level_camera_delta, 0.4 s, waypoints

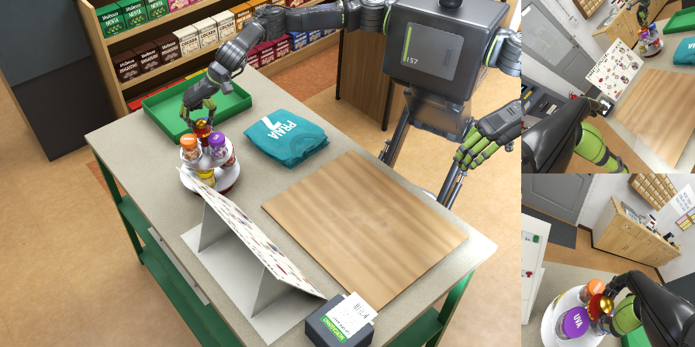R -218 891 1052, 0 100 -1, -99 0 -11, 30, tips 13 25 124, 24 71 125, 7 70 124, -10 40 63, -21 39 57. L 440 753 748, 0 100 0, 97 -1 23, 96, tips 15 12 123, 21 -106 124, 4 -106 125, -13 -107 122, -28 -104 102. Base. Camera 1955, -4 73 69, 100 6 0

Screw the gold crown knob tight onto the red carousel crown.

R498500500499436501497t502500501i500496500m500496501r500500503l500500503 L499500500500499500500 B500500500
